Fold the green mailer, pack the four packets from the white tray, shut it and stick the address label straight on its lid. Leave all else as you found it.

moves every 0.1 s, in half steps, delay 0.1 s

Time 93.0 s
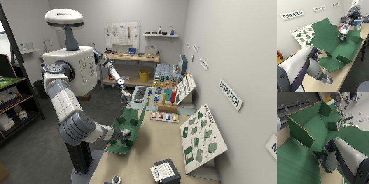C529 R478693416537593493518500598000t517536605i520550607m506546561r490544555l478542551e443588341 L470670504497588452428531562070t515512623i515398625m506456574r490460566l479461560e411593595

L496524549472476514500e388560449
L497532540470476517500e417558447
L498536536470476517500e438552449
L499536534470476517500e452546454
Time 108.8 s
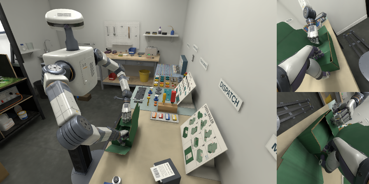C529 R476695417541591493518500598000t517536606i519550608m506546561r490544555l478542551e439592340 L470687471500598479500521598063t515492624i521415625m504414626r487414621l472412609e449611575

hold
L504502498500502500500t500490500i500510500r500510500l501511500
L507502498501506498500t500488500i500513500r500512500l501513500
L512504494502512497500t500488500i500512500r500512500l500512500
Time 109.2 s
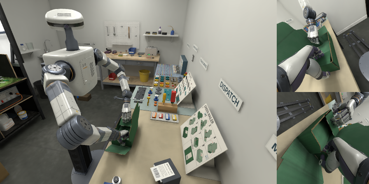C529 R476695417541591493518500598000t517536606i519550608m506546561r490544555l478542551e439592340 L470687471500598479500521598060t515490624i521417625m504415625r487416622l472414609e449611575

L517506490504520495500t500497500i500504500m500501500r500502500l500501500
L520508487502524494500t500497499m500503500r501500500
L521510486505524494500t500495499i500502500m500505500r500501500l500499500
L515512486509518494500r500501500l500501500
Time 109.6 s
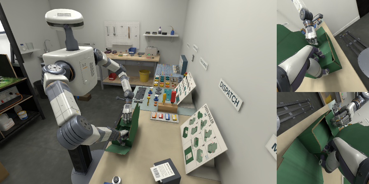C529 R476695417541591493518500598000t517536606i519550608m506546561r490544555l478542551e440592340 L473688470501598480513519597047t515482624i521425625m504416625r487425622l473423609e453612572

L511514488515510494500t499494499i500504499m500503500l500502500
L506518492516504495500r500501500
L505522494515500496500t498493499i499502500
L502526497512498497500t498491499m500501500
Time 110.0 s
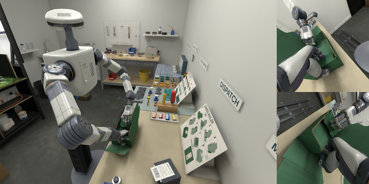C529 R476695417541591493518500598000t517536606i519550608m506546561r490544555l478542551e439592340 L474690469503599488522511597043t517482624i522427625m504420625r487426622l473424609e457613568

L501526498510498497500t499489499i500502500m500502500r500501500l500501500
L499526502508500499500t500488499i500503500r500501500l500502500
L499524502507500500500t501487498i500504500m500503500r500502500
L499522502506500499500t501487498i500505500m500503500l500502500
